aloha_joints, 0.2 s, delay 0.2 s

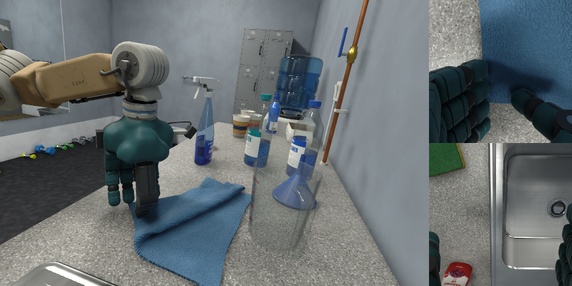R joints 57 16 61 18 -116 -81, 662 -242 197, 0 0 -100, 0 100 0, 156, tips 0 -96 181, 43 93 184, 14 93 184, -14 93 184, -43 93 184. L joints 24 31 81 -152 108 -41, 514 426 30, -5 5 -100, 74 -67 -7, 28, tips 0 28 179, 43 -26 184, 14 -26 184, -14 -26 184, -43 -26 184. Torso joints 668. Camera 765 64 292, -25 92 -28, 95 29 10
[0.421, 0.538, 1.412, -2.657, 1.880, -0.707, 0.18, 0.000, 0.028, 0.179, 0.043, -0.026, 0.184, 0.014, -0.026, 0.184, -0.014, -0.026, 0.184, -0.043, -0.026, 0.184, 0.994, 0.281, 1.069, 0.322, -2.031, -1.406, 1.00, 0.000, -0.096, 0.181, 0.043, 0.093, 0.184, 0.014, 0.093, 0.184, -0.014, 0.093, 0.184, -0.043, 0.093, 0.184, 0.668]

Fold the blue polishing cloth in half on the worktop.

[0.434, 0.525, 1.395, -2.676, 1.884, -0.709, 0.12, 0.000, 0.025, 0.180, 0.043, -0.019, 0.184, 0.014, -0.019, 0.184, -0.014, -0.019, 0.184, -0.043, -0.019, 0.184, 0.994, 0.281, 1.070, 0.322, -2.032, -1.406, 1.00, 0.000, -0.096, 0.181, 0.043, 0.093, 0.184, 0.014, 0.093, 0.184, -0.014, 0.093, 0.184, -0.043, 0.093, 0.184, 0.667]
